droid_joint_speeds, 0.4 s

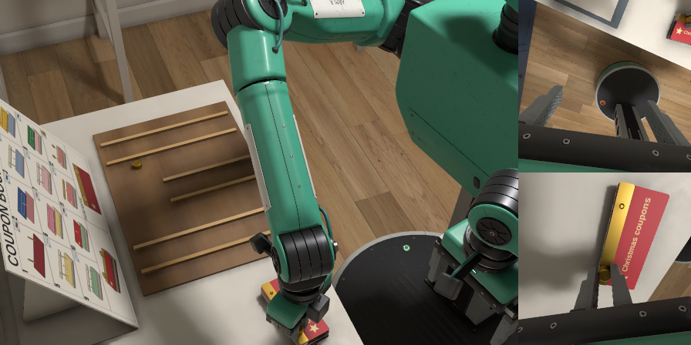R joints 117 -3 -123 86 -57 61 143, 547 100 43, 0 -1 -100, -94 -34 1, 17. L joints 110 63 -79 127 -64 107 -111, 400 280 233, 0 0 -100, 0 -100 0, 110. Torso joints 555. Base. Camera 905 539 1059, -36 -56 -75, -84 54 0

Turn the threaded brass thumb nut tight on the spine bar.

[0.00, 0.00, 0.00, -0.01, 0.00, 0.00, 0.03, 0.71, 0.00, 0.00, 0.00, 0.00, 0.00, 0.00, 0.00, 0.00, 0.000, 0.000, 0.000, 0.000]
